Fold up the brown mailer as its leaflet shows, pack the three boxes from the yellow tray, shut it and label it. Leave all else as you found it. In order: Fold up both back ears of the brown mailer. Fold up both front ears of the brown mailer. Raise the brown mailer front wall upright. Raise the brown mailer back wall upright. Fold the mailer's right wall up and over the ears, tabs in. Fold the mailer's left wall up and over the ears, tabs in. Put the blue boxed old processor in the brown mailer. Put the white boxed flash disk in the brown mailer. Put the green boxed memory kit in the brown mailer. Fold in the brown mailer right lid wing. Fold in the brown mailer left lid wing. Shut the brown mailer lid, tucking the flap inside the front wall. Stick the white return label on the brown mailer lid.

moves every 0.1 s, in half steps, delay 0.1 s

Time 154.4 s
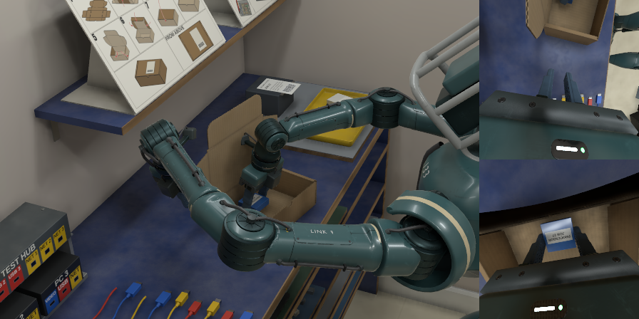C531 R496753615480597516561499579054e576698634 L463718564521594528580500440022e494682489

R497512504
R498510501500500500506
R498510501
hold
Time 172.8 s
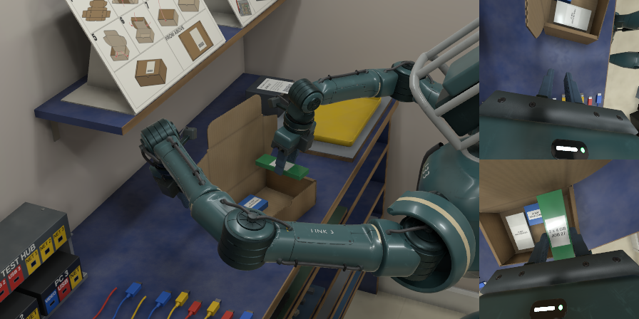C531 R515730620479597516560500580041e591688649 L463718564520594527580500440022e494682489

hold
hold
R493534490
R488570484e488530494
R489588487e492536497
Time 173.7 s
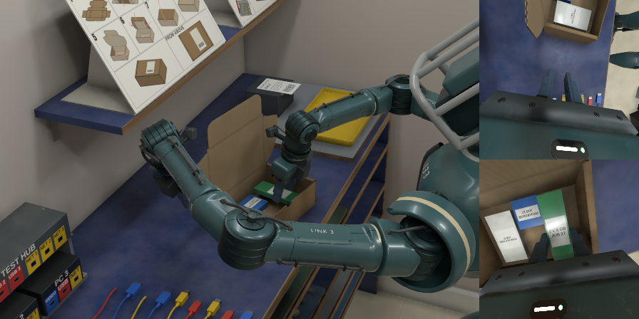C531 R513751618479597516560500580041e589698648 L463718564520594527580500440022e494682489

R490516507
R494512505
R498510501500500500506
R500504500
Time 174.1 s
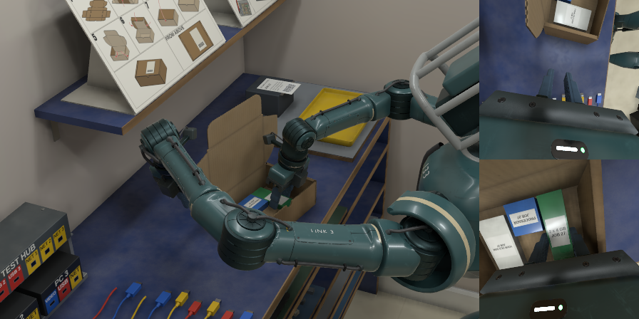C531 R512755619479597516560500580041e588700648 L463718564520594527580500440022e494682489

hold
hold
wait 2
R501492502 L500498500505500496500
R506446499 L502488504523500482500
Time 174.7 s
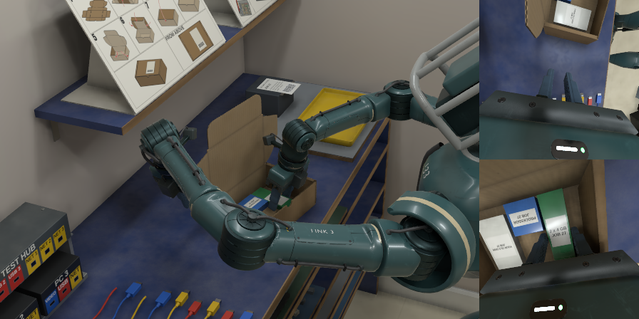C531 R512755619479597516560500580047e588700648 L463718564521594527580500440022e494682489

R511396495499498503500e510444506 L503478505543500468500
R518382500499492507500 L504474505554500461500
R524400517500484513497 L503474507555498458503
R530432543498468528500 L503476510553500459500
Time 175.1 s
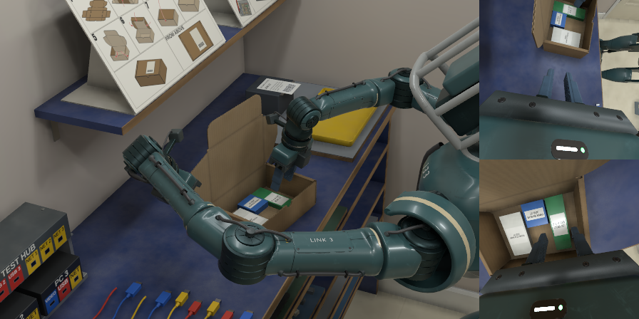C531 R515735619475596515557503582047e593689652 L464713565541574554580500440022e494690483

R532454562498456541500 L502474513553500459500
R537468571498450546497 L502470517553500459500
R535470572498448546500 L498464528552498461507e497568517
R530470572497448544497e633542536 L493450559544498468500e491568555
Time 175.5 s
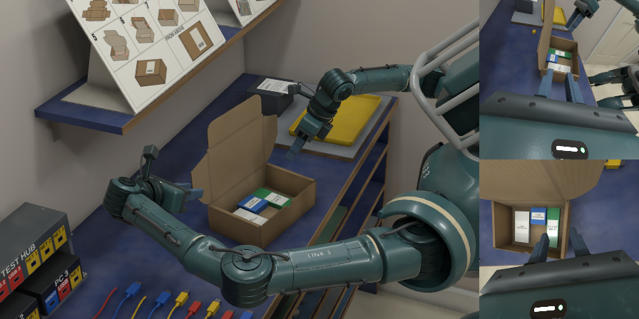C531 R522725632445584500524516596041e621696666 L464707568557532576580500440029e493702484

R523472571498450546500e614538520 L492442588535500472500e490554594
R506472568499450545497 L511450606526500481500e493544597
R488476563499450545500 L532470609516500488497e504548582
R466476559499450545497 L553484605508500494500e509546565
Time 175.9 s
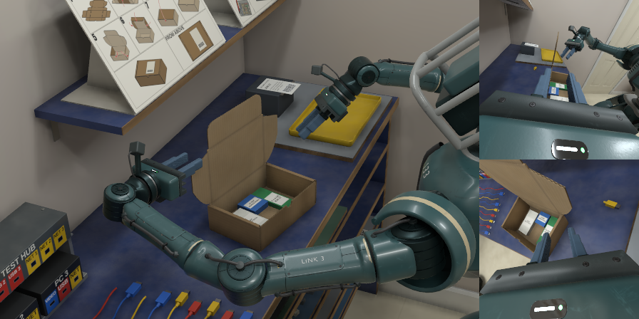C531 R525719647426562473481519596035e638705668 L466697588560503580580500440032e492713503

R449478556499452545500 L566494599
R443480547498454543497 L546498564
R448484539500458538500 L518500523
R446488522500466533497 L501500502500498500472
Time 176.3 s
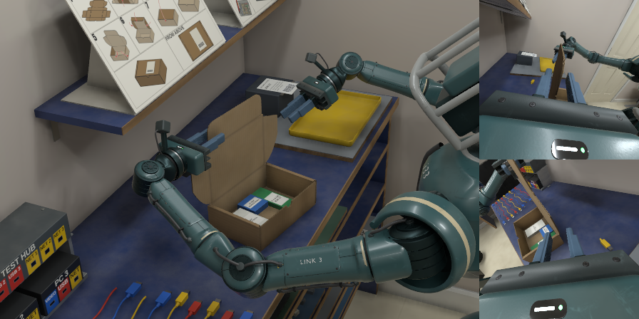C531 R515715658425537446445509583029e622714665 L476696605560500580580500440029e494717510

R427496486501478524500
R421502460502488513497
R449502469
hold
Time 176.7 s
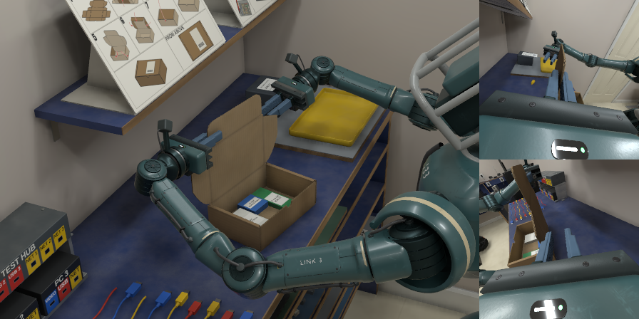C531 R501714654430526434431500573023e605714658 L476696605560500580580500440003e494718509

R502500504500502500500
hold
hold
R519500498500500500505
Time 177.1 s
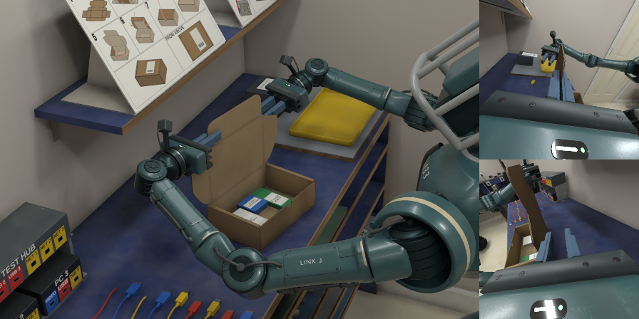C531 R501714655429526434432500573023e605714658 L476696605560500580580500440002e494718509

R539500493500498500515e544510519
R540500485500496500500
R527502478500492500513
R516502472500490500500
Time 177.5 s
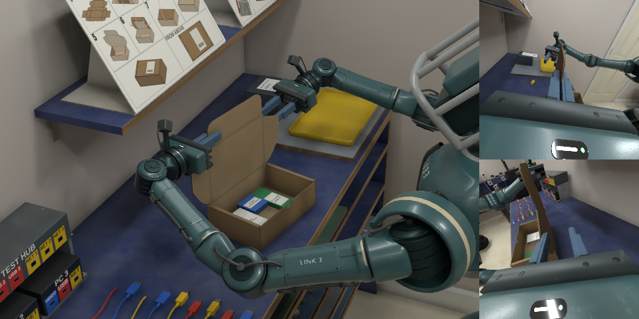C531 R506714653430526434431500573038e612716661 L476696605560500580580500440002e494717509

R508502470500490500513
R499502465500488500500
R492502460500486500508
R485502454500486500500
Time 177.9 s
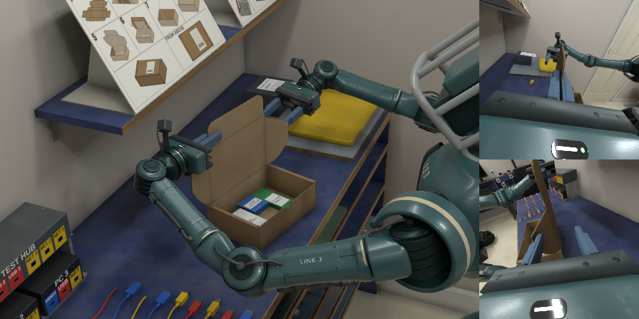C531 R508714646436525428425500567063e611717660 L476696605561500579579500439002e494717510

R484500452502486499494 L498500501
R483500455
R483500459500498500487
R483502464e487500495
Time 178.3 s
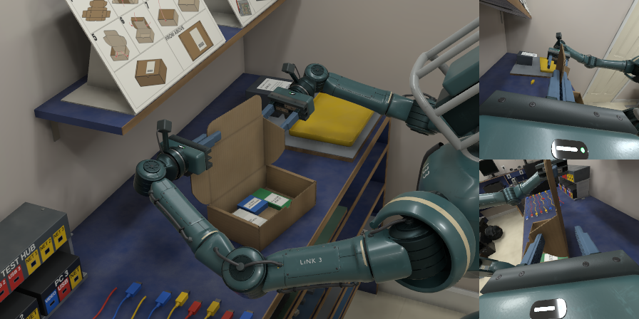C531 R505714637441526423420500561055e606718658 L476696604560500580580500440002e494717509

R480502472500500500481e487494495
R478500477
R479500484500500500479
R482500491
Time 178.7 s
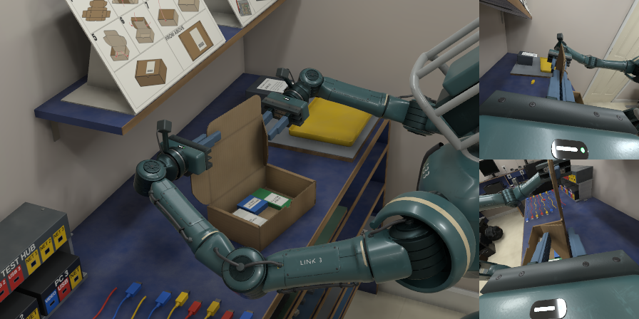C531 R501714632442526423420500560032e604717657 L476696605560500580580500440002e494717509

R486498494500500500483
R490498494500496500500
R495498494500492500500
R497498493
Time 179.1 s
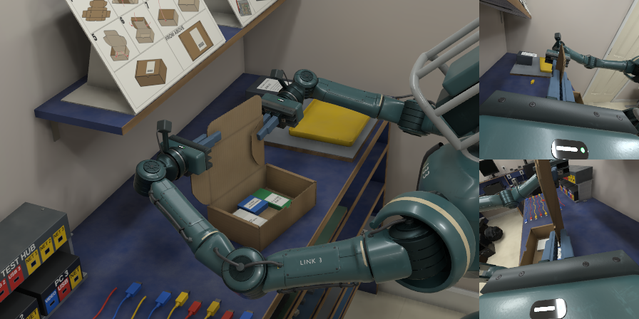C531 R498714631443526422419500559007e600716654 L476696604560500580580500440002e493717509

hold
R499498494501498502497
L503500505500500500516
L502500504
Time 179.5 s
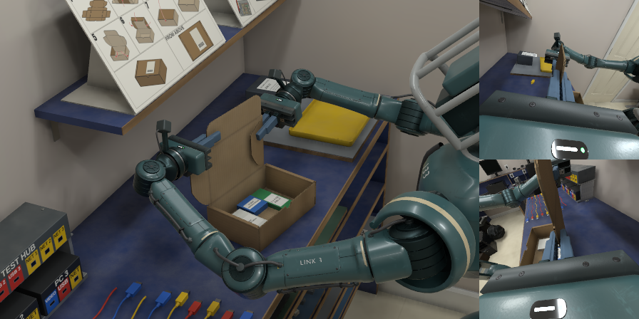C531 R498714630444526421418500558006e599716654 L476696604560500580580500440002e493717509

hold
hold
hold
L499500498
L494500492
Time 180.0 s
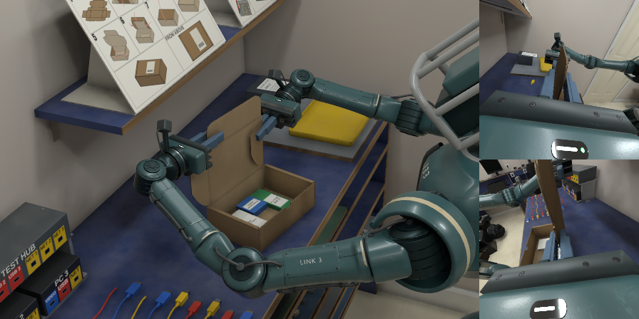C531 R498714630445526421418499557006e599716654 L476696605560500580580500440018e494717509

L476500465
L454502438500498500503
L436506436495496503500
L427514455490494507500
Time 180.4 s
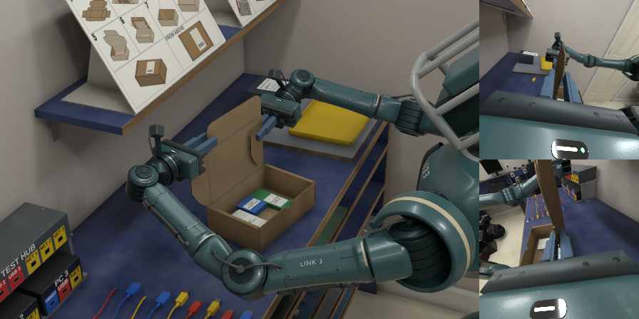C531 R498714630445526421418499557006e599716654 L469696596559501581581500441021e493715506

L430526483483488510500
L437546504477484513500
L460568513477482516500
L481580511478482515500
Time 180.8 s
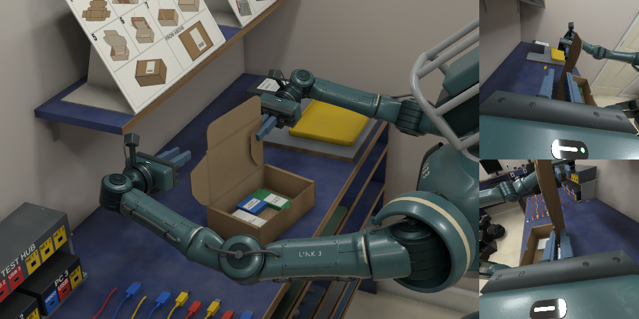C531 R498714630444526421418499557006e599716654 L455703592551516585586499449021e492709510

L495556504486488509500
hold
L500500500
hold
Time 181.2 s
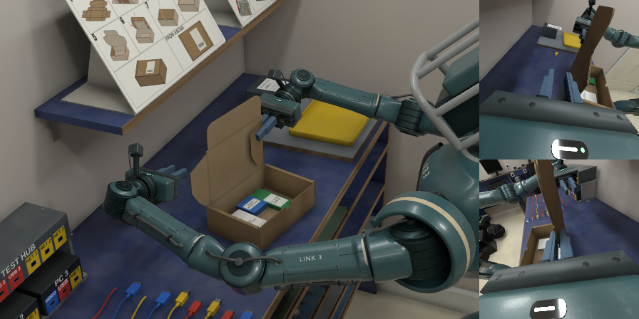C531 R498714630445526421418499557006e599716654 L454713593544526586589500455021e492713507

L500500500
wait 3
L502498499
hold
hold
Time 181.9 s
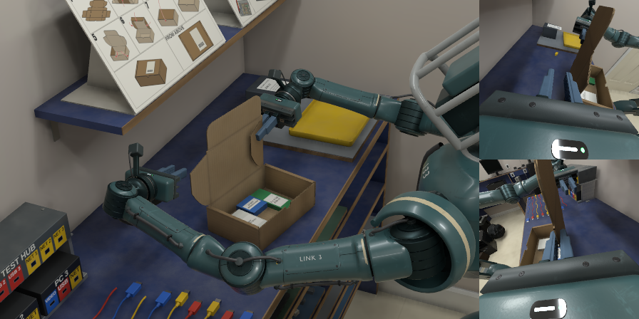C531 R498714630445526421418499557006e599716654 L454713593544526586589500455021e492713507

hold
L507500477498500501507
L514500455498500501517
L522500458500504500500
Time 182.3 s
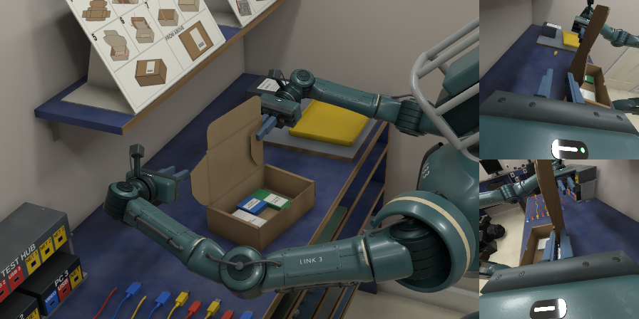C531 R498714630445526421418499557006e599716654 L455713589544526586589500455035e492714501

L527500478502508499516
L530500492500510500500e501502484
L531498500500510500513e500498491
L534498510500512500500
